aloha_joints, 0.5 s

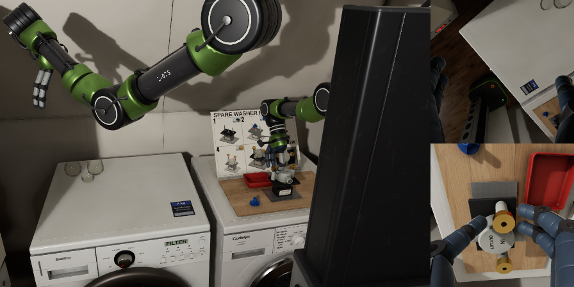R joints -16 45 29 2 -110 4, 621 -64 135, 7 0 -100, 98 21 7, 36, tips 0 -27 145, 12 26 147, -12 26 147. L joints 54 49 77 49 -112 114, 517 680 467, 10 2 -99, 81 -58 7, 126, tips 0 75 145, 12 -74 147, -12 -74 147. Torso joints 837. Base. Camera -576 375 772, 91 -15 -40, -15 -99 3
[0.951, 0.860, 1.351, 0.853, -1.958, 1.992, 1.00, 0.000, 0.075, 0.145, 0.012, -0.074, 0.147, -0.012, -0.074, 0.147, -0.277, 0.792, 0.509, 0.034, -1.925, 0.073, 0.28, 0.000, -0.027, 0.145, 0.012, 0.026, 0.147, -0.012, 0.026, 0.147, 0.837, 0.000, 0.000, 0.000]

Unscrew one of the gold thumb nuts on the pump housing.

[0.951, 0.860, 1.349, 0.853, -1.958, 1.991, 1.00, 0.000, 0.075, 0.145, 0.012, -0.074, 0.147, -0.012, -0.074, 0.147, -0.181, 0.575, 0.903, 0.626, -1.644, 1.308, 0.28, 0.000, -0.027, 0.145, 0.012, 0.026, 0.147, -0.012, 0.026, 0.147, 0.837, 0.000, 0.000, 0.000]
